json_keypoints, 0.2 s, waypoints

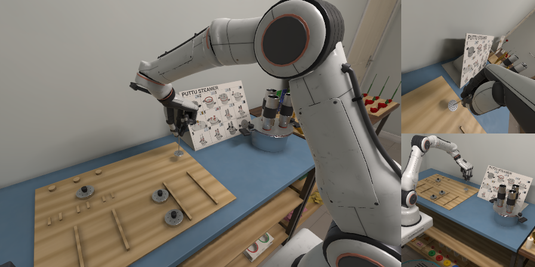R 706 0 163, 0 1 -100, 34 -94 -1, 0, tips 22 56 176, 33 72 178, 9 72 178, -14 58 87, -30 57 78. Base. Camera 79 341 571, 70 -51 -50, -58 -82 2
{"arm": {"points": [706.5, -0.9, 283.4, 703.0, 9.5, 163.5, 709.8, -9.3, 163.4], "thumb": [21.7, 56.1, 175.9], "index": [33.2, 72.0, 177.7], "middle": [9.2, 72.1, 177.7], "ring": [-13.7, 57.8, 87.2], "little": [-30.5, 57.1, 78.4]}, "base": [0.0, 0.0, 0.000]}

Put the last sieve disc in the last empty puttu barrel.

{"arm": {"points": [706.7, -1.0, 284.0, 703.2, 9.3, 164.1, 710.1, -9.5, 164.0], "thumb": [21.7, 58.6, 175.1], "index": [32.8, 70.4, 177.2], "middle": [9.1, 70.8, 177.1], "ring": [-13.8, 58.1, 86.2], "little": [-30.1, 57.1, 78.0]}}
